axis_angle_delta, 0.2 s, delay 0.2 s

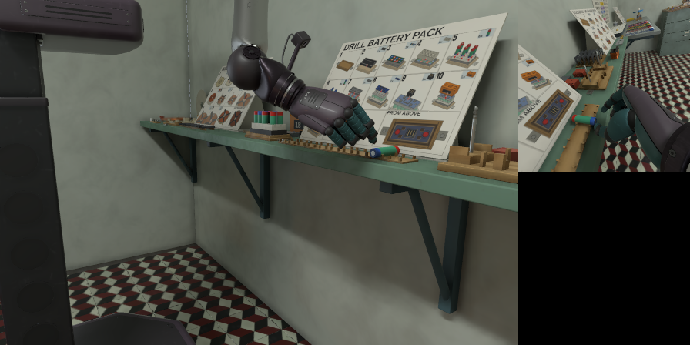R 429 -420 844, 76 -6 -65, -5 -100 3, 14, tips 15 27 124, 15 67 125, 7 43 74, -10 40 66, -21 39 60. Base. Camera -66 -871 907, 52 83 -19, 85 -53 0

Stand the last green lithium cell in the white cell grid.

position: 0.0 -0.2 0.0; rotation: -0.01 -1.00 -0.09 0.7; gripper: 1.3; thumb: 0.0 -0.1 0.0; index: 0.0 0.0 0.0; middle: 0.0 0.0 0.0; ring: 0.0 0.0 0.0; little: 0.0 0.0 0.0
base: 0.0 0.0 0.0
